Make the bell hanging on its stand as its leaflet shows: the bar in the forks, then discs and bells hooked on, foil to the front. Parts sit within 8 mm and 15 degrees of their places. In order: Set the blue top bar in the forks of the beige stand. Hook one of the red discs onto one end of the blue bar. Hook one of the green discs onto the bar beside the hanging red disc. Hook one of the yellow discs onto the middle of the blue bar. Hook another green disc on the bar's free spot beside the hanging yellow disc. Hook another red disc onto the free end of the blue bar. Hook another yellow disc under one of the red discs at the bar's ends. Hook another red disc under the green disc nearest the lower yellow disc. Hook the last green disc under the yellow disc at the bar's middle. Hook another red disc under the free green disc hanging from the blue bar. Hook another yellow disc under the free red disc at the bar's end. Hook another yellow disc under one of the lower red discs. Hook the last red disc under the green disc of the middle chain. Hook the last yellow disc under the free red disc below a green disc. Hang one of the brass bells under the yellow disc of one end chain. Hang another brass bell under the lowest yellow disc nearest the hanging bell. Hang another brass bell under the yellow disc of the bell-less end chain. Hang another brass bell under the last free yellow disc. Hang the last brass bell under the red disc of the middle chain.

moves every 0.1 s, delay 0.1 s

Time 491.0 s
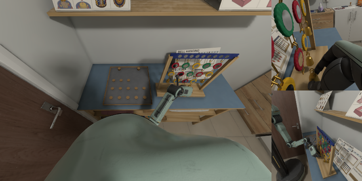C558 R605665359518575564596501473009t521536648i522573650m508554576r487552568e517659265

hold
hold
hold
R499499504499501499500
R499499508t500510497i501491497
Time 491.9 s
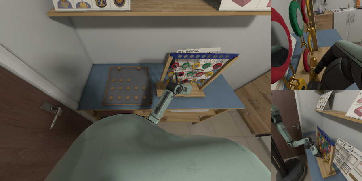C558 R605665363520575563596499471009t520536648i521573650m508555576r487552568e518658268

R500504501
R500505500
R500506500
R500504500
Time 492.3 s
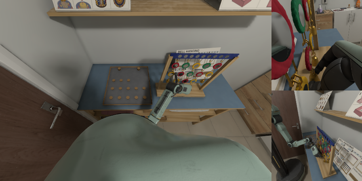C558 R605667364520575563596499471009t520536648i521573650m508554576r487552568e517658268

R500502500
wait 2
Rt501508498i501493498
Rt500503499i500498499
Rt500499500i500501500
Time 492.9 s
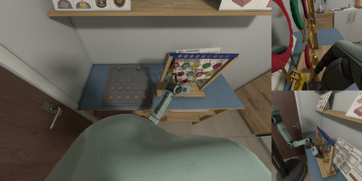C558 R605668364520575563596499471009t520536648i521574650m508555576r487552568e517658268

hold
Rt500499500
Rt500499500i500501500
Rt500497500i499503500
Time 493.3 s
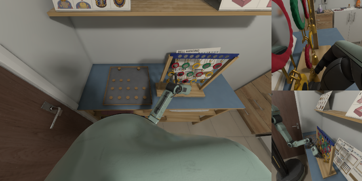C558 R605668364520575563596499471012t520534648i521575650m508554576r487552568e517658268

Rt500492500i499509500m500498503r500499503
Rt499490500i498512500m500499504r500499506
Ri499510500m500499509r500499506
Rm500499509r500499506
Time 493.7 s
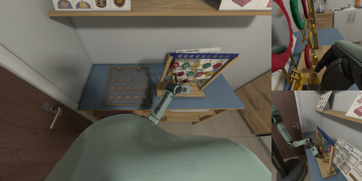C558 R605668364520575563596499471026t520525648i520586650m508553581r487551573e517658268

Rm500499508r500498505
Rr500498505
R500500499m500501503
R499500497t500500501
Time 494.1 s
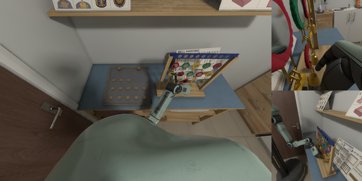C558 R605668363520575563596499471028t519523648i520588650m508552589r487549579e517658268

R497500491r500500501
R494500482
R491500471
R488500462
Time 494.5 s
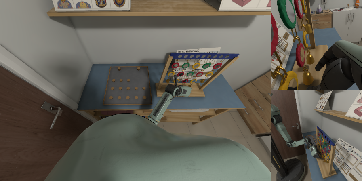C558 R602668353520575563596499471028t519523649i520589650m508553590r487549580e514661261

R487500459
R487500459
R489500466
R492500475
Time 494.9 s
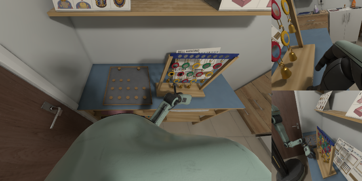C558 R597668338520575563596499471028t519523649i520589650m508553590r487549580e505664249

R496500487
R499500496
hold
hold
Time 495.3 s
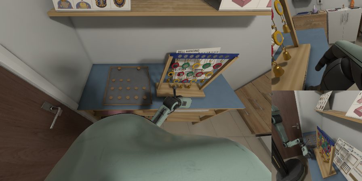C558 R596668335520575563596499471028t519523649i520589650m508553590r487549580e503664246

hold
hold
hold
hold
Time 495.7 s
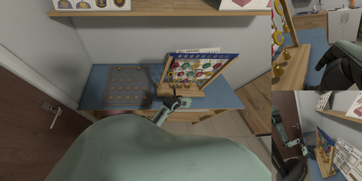C558 R596668335520575563596499471028t519523649i520589650m508553590r487549580e503664246

hold
hold
hold
hold
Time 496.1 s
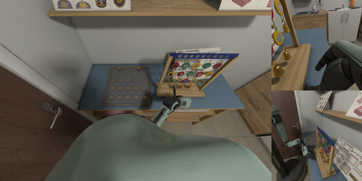C558 R596668335520575563596499471028t519523649i520589650m508553590r487549580e503664246

done
